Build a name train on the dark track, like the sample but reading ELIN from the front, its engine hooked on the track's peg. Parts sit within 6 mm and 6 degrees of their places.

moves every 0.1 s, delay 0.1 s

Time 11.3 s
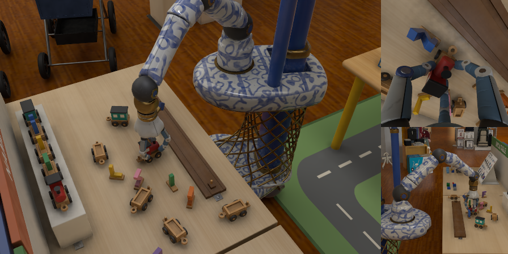C544 R468731467500600501562500422042t500472647i525515646m474515647e507626525

Rt500506498i494497498m506496498
Rt500505499i497497499
hold
Rt500505499i499497500
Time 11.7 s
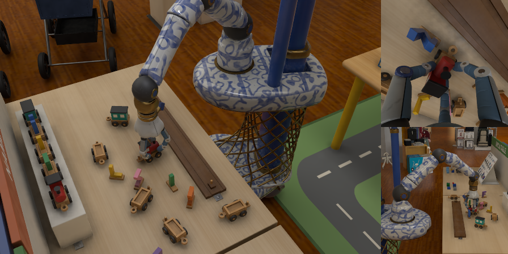C544 R468731467500600500562500422037t500473646i521514645m478514645e507626525

Rm502496499
hold
R500498501
R500491500
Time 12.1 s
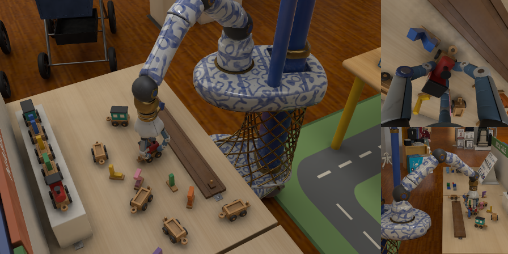C544 R468731467500600500562500422036t500473646i521513645m478514645e507626525

R502481499
R509470496
R516465492500503500500t500506498i500497499m501495499
R521473489500516501500
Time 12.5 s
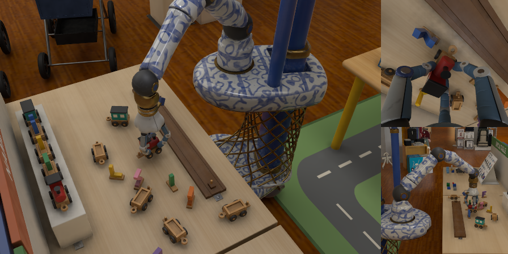C544 R469724466500600500562500422036t500473646i521513645m478514645e509623527

R523485488500531501500
R525494487500542501500
R529498485500547501500e526500487
R534499482500549501500e529502485
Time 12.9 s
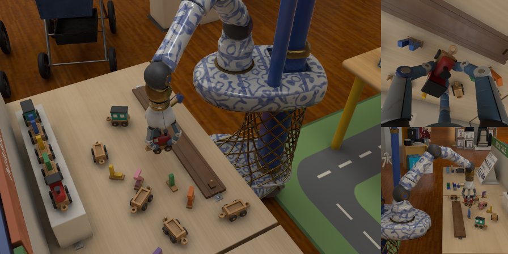C544 R479716461499600500528501404036t500473646i521513645m478513645e517620526

R538499480500549501500
R539500479500549501500
R538500479500548500500
R533500483500545500500i501496500m501496500
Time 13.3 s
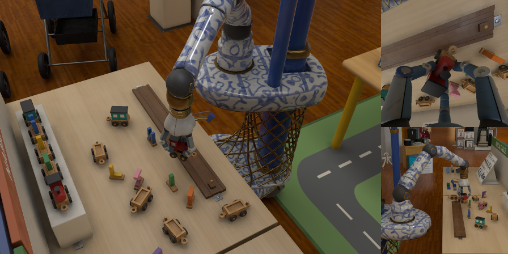C544 R494716453498600502459501409036t500473646i521513645m478513645e529621520

R525500487500539500500
R519504491500527500500
R516509491500515500500
R511514494500507500500
